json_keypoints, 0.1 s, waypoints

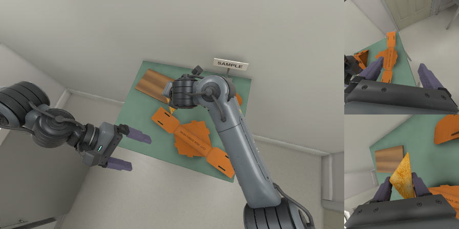R 524 -15 130, 35 38 -86, -7 -90 -43, 54. L 280 10 215, 5 -66 -75, -82 40 -41, 94. Base. Camera 265 -169 670, 31 23 -92, 30 -94 -14
{"right": {"points": [482.2, -60.6, 232.4, 526.9, 18.3, 145.6, 521.7, -48.4, 113.9]}, "left": {"points": [274.5, 89.1, 304.6, 233.3, 32.6, 191.6, 327.0, -13.1, 237.8]}, "base": [0.0, 0.0, 0.000]}

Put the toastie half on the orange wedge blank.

{"right": {"points": [409.6, -121.1, 238.2, 397.9, -11.7, 178.2, 414.6, -60.7, 128.5]}, "left": {"points": [270.6, 76.4, 304.9, 230.8, 19.4, 192.5, 322.0, -25.1, 237.6]}, "base": [-0.4, 0.3, 0.000]}
